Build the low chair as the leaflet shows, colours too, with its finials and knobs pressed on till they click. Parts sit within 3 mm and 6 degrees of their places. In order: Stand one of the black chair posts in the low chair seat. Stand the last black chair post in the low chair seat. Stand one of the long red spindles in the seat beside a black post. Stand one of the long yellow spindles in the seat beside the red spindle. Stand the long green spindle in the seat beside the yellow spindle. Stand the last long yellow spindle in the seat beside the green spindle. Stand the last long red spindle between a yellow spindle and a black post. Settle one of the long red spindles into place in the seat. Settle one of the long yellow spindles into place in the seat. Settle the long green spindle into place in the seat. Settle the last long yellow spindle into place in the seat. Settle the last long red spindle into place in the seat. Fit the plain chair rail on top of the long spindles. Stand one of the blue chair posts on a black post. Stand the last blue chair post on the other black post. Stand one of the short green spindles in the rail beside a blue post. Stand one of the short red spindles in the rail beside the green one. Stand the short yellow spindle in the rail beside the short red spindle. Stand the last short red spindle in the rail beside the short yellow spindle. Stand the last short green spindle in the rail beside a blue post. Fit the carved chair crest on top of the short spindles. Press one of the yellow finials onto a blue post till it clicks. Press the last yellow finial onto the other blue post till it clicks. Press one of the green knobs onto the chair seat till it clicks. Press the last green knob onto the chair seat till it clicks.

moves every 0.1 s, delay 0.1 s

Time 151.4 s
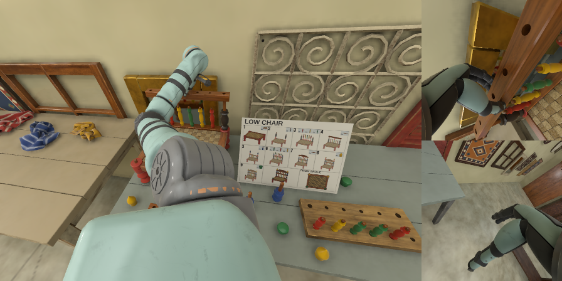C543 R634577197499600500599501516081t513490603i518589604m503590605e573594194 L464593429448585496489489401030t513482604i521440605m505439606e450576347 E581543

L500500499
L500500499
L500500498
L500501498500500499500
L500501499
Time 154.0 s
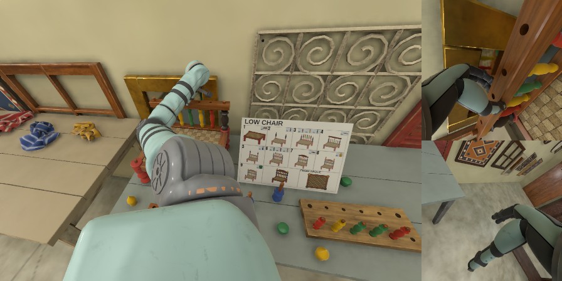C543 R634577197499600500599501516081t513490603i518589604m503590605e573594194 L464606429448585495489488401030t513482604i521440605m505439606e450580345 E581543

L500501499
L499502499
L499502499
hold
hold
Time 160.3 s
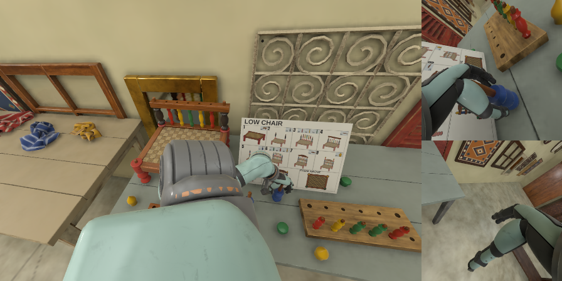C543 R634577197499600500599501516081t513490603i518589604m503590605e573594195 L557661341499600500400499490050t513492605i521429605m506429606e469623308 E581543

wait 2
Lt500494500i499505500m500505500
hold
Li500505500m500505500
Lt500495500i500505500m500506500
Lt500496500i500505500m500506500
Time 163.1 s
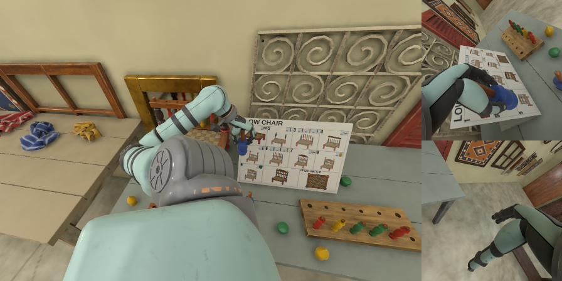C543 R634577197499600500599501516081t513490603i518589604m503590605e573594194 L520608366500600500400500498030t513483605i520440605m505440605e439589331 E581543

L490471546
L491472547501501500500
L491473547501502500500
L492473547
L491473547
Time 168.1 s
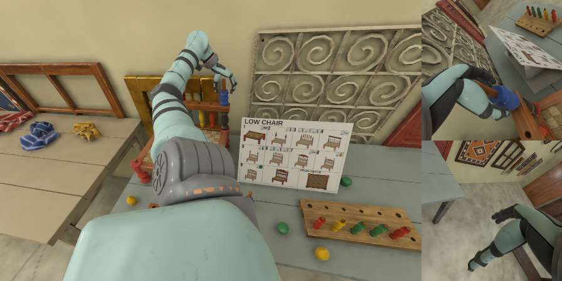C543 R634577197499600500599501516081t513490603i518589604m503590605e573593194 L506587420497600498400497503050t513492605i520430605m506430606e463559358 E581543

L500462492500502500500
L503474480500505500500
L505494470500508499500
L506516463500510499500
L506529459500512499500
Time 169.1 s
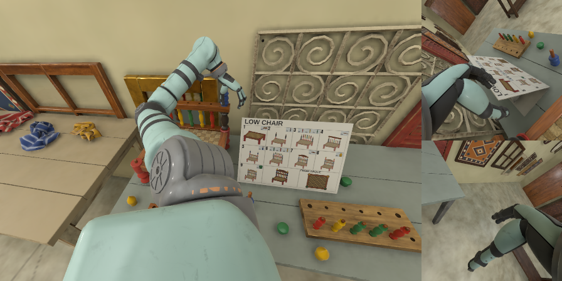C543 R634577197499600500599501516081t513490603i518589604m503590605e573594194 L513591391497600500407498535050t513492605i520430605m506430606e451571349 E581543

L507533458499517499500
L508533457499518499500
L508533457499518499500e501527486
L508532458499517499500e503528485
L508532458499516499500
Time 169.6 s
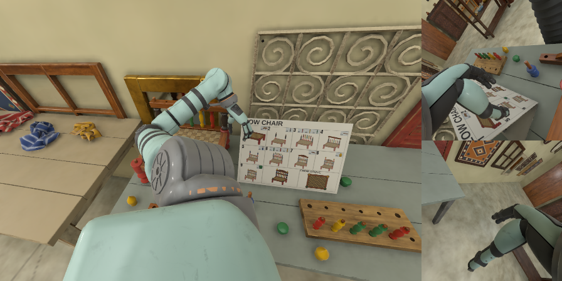C543 R634577197499600500599501516081t513490603i518589604m503590605e573594194 L517610369498600500423498564050t513492605i520430605m506430606e448585342 E581543

L508532458500516499500
L508532458500515499500
L507532458499514499500e507526481
L507530461499513499500e508526480
L506527464500511499500e508522481
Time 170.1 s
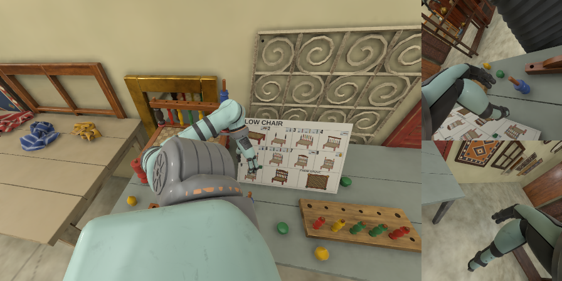C543 R634577197499600500599501516081t513490603i518589604m503590605e573594194 L522629346500600500445500583050t513492605i520430605m506430606e451599332 E581543

L505522469500508500500e506518483
L504516476500505500500e506514486
L503510484500503499500
hold
hold
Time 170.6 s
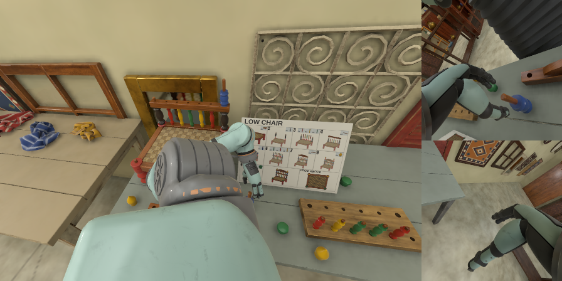C543 R634577197499600500599501516081t513490603i518589604m503590605e573593195 L525640332500600500457500590050t513492605i520430605m506430606e454608324 E581543

hold
L498507500499500501500
L498517500
L499525500
L499529500e510516481
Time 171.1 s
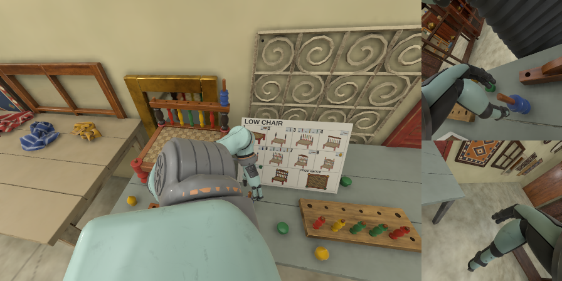C543 R634577197499600500599501516081t513490603i518589604m503590605e573593195 L525644332500600499457501590050t513492605i520430605m506430606e454610322 E581543

L499528499e511515480
L499524498e509511484
L499517499e507508489
L499511499
L500505499
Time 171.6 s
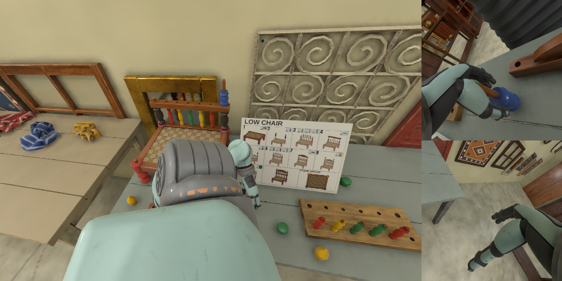C543 R634577197499600500599501516081t513490603i518589604m503590605e573594194 L525659332500600499457501590050t513492605i520430605m506430606e459617313 E581543

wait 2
L499498499
Lt500496500i500503500m500503500
Lt500494500i500505500m500505500
Li500505500m500506500
Lt500495500i500505500m500506500
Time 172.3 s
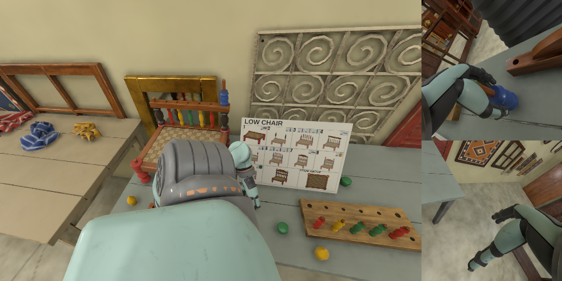C543 R634577197499600500599501516081t513490603i518589604m503590605e573593195 L525661332500600499457500590045t513490605i520432605m506432606e460617312 E581543

Lt500496500i500505500m500506500
Lt500496500i500505500m500506500
Lt500496500i500505500m500506500
Lt500501500i500505500m500501499
Li500505500
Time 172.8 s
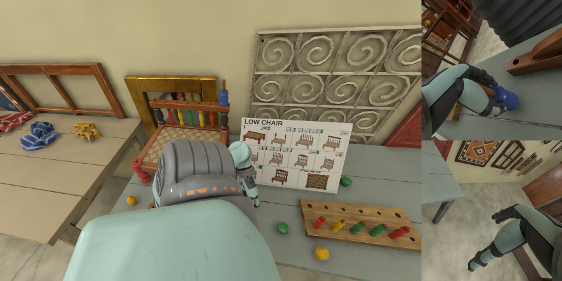C543 R634577197499600500599501516081t513490603i518589604m503590605e573593195 L525661332500600499457500590033t513485605i520439605m506439606e460617312 E581543

Lt500494499i500502500m500504499
Lt501482497i499505499m500509498
Lt502479495i499506498m500510497
L499497499
L499487500500498500500t501480496i499508498m499511497
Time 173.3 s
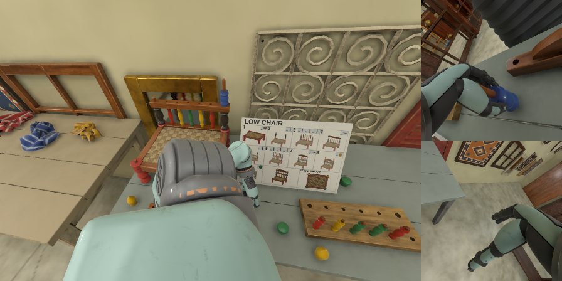C543 R634577197499600500599501516081t513490603i518589604m503590605e573593195 L525661332500600499457500590031t513484605i520441606m506440606e460617312 E581543

L500475500500496500500i499509498
L499463499500492500500t501480495m499512496e488489510
L499455499500488500500t501479495i499510498e485487511
L499450499500485500500t501476493i499511497m500513495e483483514
L498447501500483500500t501474492m500514495e482481515
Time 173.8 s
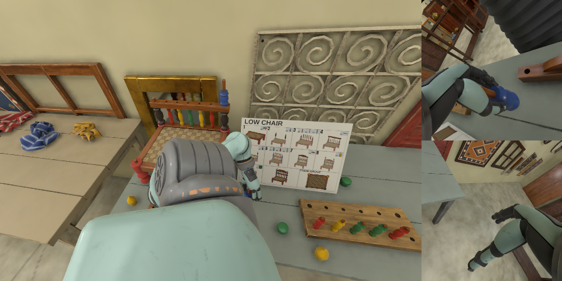C543 R634577197499600500599501516081t513490603i518589604m503590605e573594194 L525646332500600500446500584030t513484605i520442605m505441606e454613317 E581543

L494448505500482500500i498511497e482479514
L490451509499481499500
L486456513499481499500
L482460517500481500500
L479465520500481500500e480480500
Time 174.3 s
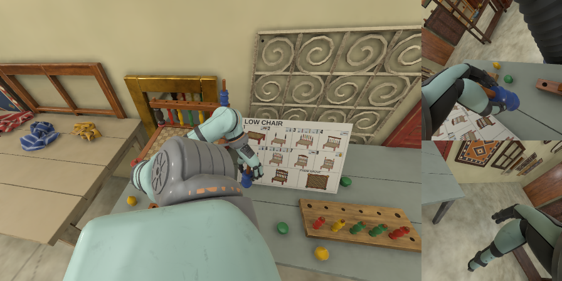C543 R634577197499600500599501516081t513490603i518589604m503590605e573594194 L521619336500600500421500561029t513483605i520442605m506441606e443600324 E581543

L477470522500481500500e482483496
L476475524500481500500e482484493
L475478526500481500500e484486492
L474481526500481500500
L473484526500481500500
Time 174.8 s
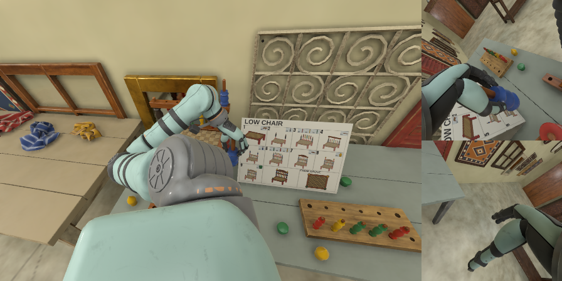C543 R634577197499600500599501516081t513490603i518589604m503590605e573594194 L509604349500600500404500529029t513483605i520442605m506441606e433590322 E581543

L473486526500481500500
L473488526501481500500
L474489525501482500500e494496493
L474489525501482500500
L474489525500481500500
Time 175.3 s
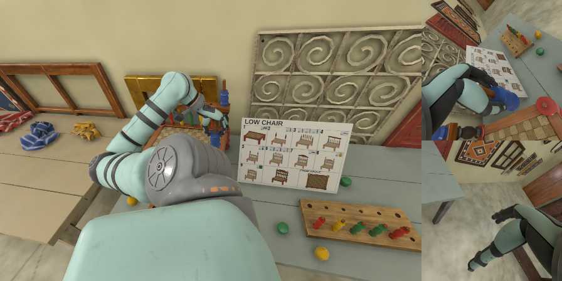C543 R634577197499600500599501516081t513490603i518589604m503590605e573594194 L494597364501600500400501494029t513483605i520442605m506441606e427585317 E581543

L474489526500481501500
L475489525501481501500
L474489525501481500500e498496500
L474489525501482500500e500498502
L475489526501482500500e503500506
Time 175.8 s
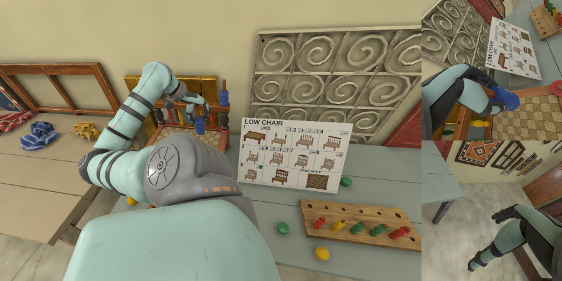C543 R634577197499600500599501516081t513490603i518589604m503590605e573593194 L480592379501600500409501459029t513483605i520442605m506441606e425580316 E581543

L474489526500481501500t502475492m499515494e505502508
L474489526500481501500e503498508
L474489526501481501500e501493508
L474489526501481500500e501492509
L473488527501481500500e501491509
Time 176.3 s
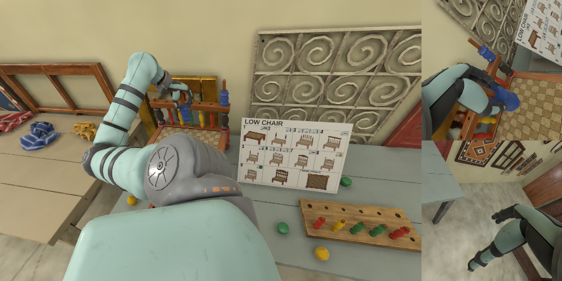C543 R634577197499600500599501516081t513490603i518589604m503590605e573594194 L466587393501600500429500429029t513483604i520442605m505441606e426579320 E581543

L472488528501482501500e506494514
L472488528501482501500e510497518
L472488529500481501500e509493518
L471488530500481501500e508487519
L470486531501481501500
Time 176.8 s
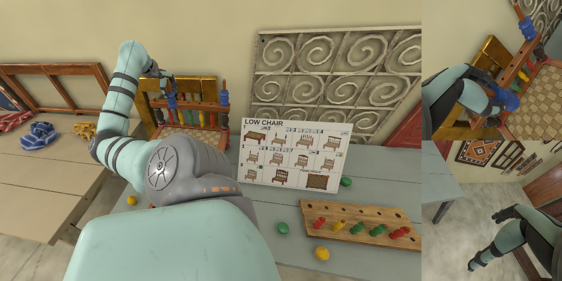C543 R634577197499600500599501516081t513490603i518589604m503590605e573593194 L450581409501600499458500409029t513483604i520442605m505441606e429574328 E581543

L468486532501481501500
L467486534501481501500e516480525
L465486536501481501500e524479531
L466489536501482501500e524470528
L471502531501485502500
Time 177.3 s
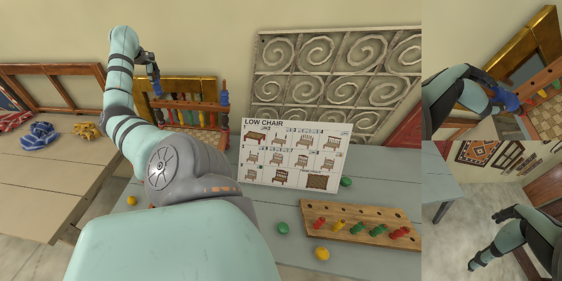C543 R634577197499600500599501516081t513490603i518589604m503590605e573594194 L432574428502600500493500400029t513483604i520442605m505441606e436563341 E581543

L477514523501487502500
L486521512501491502500
L495520504501496502500
L499512500501498501500
hold
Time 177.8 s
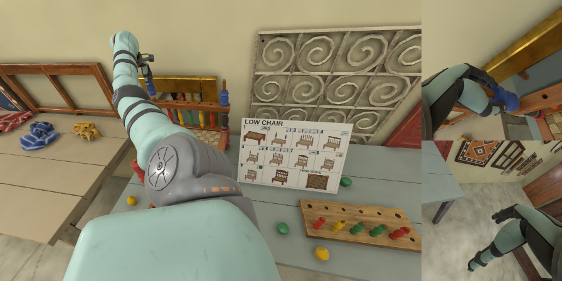C543 R634577197499600500599501516081t513490603i518589604m503590605e573594194 L422582439500600500513500401029t513483604i520442605m505441606e444556348 E581543

hold
hold
hold
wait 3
L499501497501500501500
L499504497
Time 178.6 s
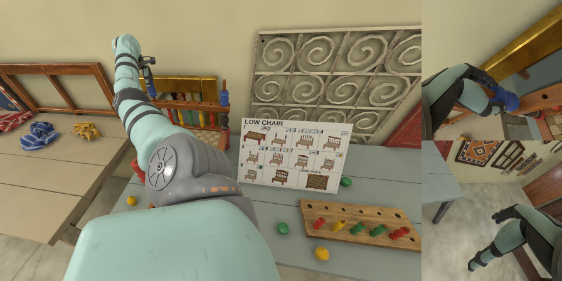C543 R634577197499600500599501516081t513490603i518589604m503590605e573594194 L422583439500600500514500401029t513483604i520442605m505441606e443557347 E581543

L500504498501500501500
L500504498
L500505498
L500506498
L500506499
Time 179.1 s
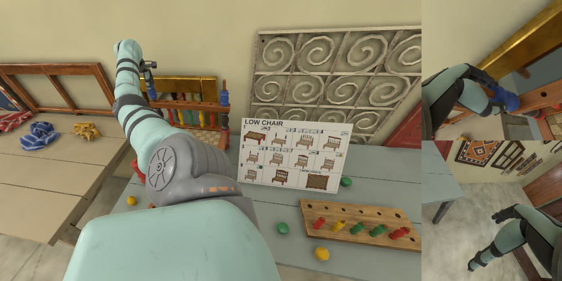C543 R634577197499600500599501516081t513490603i518589604m503590605e573594194 L421587439498600502514502401029t513483604i520442605m505441606e442561346 E581543

L499506499
L499505498
L499503498
L500501499
hold
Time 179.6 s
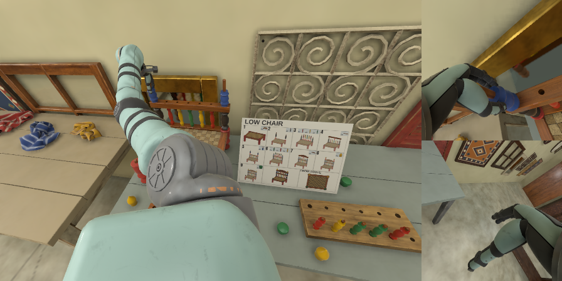C543 R634577197499600500599501516081t513490603i518589604m503590605e573594194 L421591439498600502514502401029t513483604i520442605m505441606e442563346 E581543

hold
hold
Lt500487498i500505499m500508498
Lt500499500i500500501m500501500
Lt500501500i500499500m500499500
Lt500501500i500498500m500498500
